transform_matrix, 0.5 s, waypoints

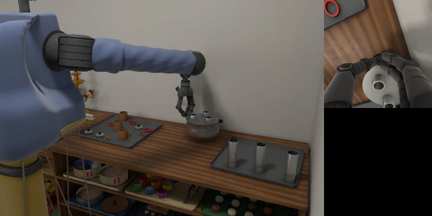R 933 -322 138, 1 0 -100, 89 -45 1, 14, tips 0 -18 176, 15 19 178, -15 17 178. Base. Camera -838 -1066 823, 84 43 -32, 46 -89 -1
matrix: 0.449 0.894 0.012 0.933 0.894 -0.449 0.000 -0.322 0.006 0.011 -1.000 0.138; gripper: 0.014; thumb: 0.000 -0.018 0.176; index: 0.015 0.019 0.178; middle: -0.015 0.017 0.178
base: 0.000 0.000 0.000

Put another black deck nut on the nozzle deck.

matrix: -0.175 0.984 0.010 0.934 0.985 0.175 -0.002 -0.324 -0.004 0.009 -1.000 0.140; gripper: 0.021; thumb: 0.000 -0.023 0.177; index: 0.015 0.023 0.178; middle: -0.015 0.022 0.178
